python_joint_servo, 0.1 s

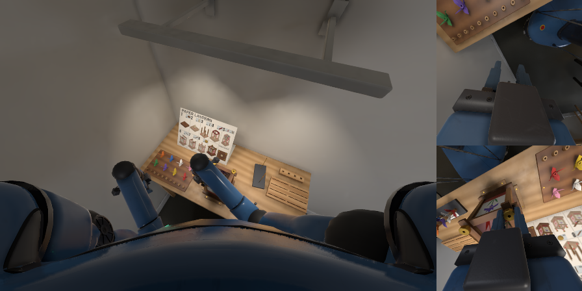R joints -47 8 101 0 -110 -95, 355 75 212, 0 0 -100, 62 78 0, 23. L joints 32 -10 123 0 -112 -92, 318 362 217, 0 0 -100, -87 -50 -1, 36. Torso joints 838. Base. Camera 99 0 964, 54 0 -84, 0 -100 0
right.servo_j([-0.815, 0.146, 1.768, -0.003, -1.917, -1.657])
right.gripper.move(0.023)
left.servo_j([0.551, -0.183, 2.146, -0.002, -1.957, -1.602])
left.gripper.move(0.036)
torso.move(0.838)
base.move(0.000, 0.000, 0.000)

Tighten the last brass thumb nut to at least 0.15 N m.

right.servo_j([-0.814, 0.148, 1.765, -0.001, -1.917, -1.212])
right.gripper.move(0.000)
